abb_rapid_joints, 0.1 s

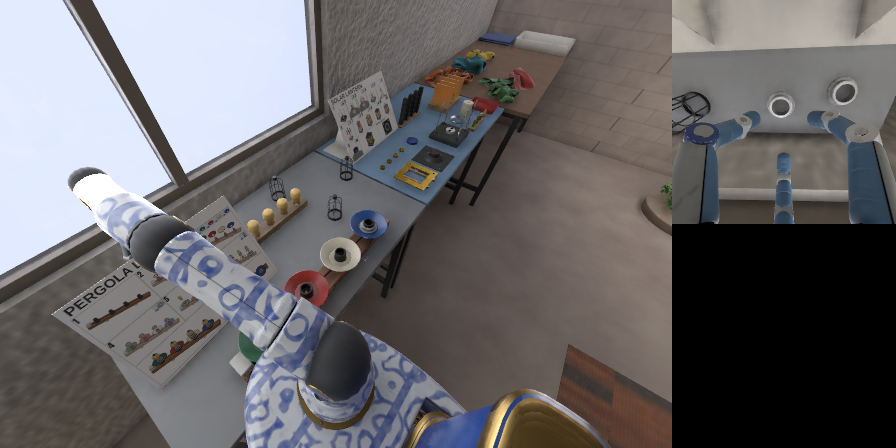R joints -12 67 -20 37 19 78 -60, 706 67 955, 1 -1 -100, 49 87 0, 61, tips 0 -39 147, 33 19 147, -33 19 146. Torso joints 579. Base. Camera -11 90 1600, 40 -51 -76, -78 -62 0
MoveAbsJ [-12.3,67.2,-20.4,36.5,18.6,77.6,-60.5], vmax, fine, tool0;
g_MoveTo 61.0;
Set_thumb [0.0,-38.8,147.0];
Set_index [33.4,19.0,146.6];
Set_middle [-33.3,18.9,146.3];
Set_torso [579.3];
Set_base [0.0,0.0,0.0];

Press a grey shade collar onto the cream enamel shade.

MoveAbsJ [-11.1,73.3,-19.4,33.0,18.8,74.2,-60.2], vmax, fine, tool0;
g_MoveTo 60.5;
Set_index [33.4,18.9,146.7];
Set_middle [-33.3,19.0,146.2];
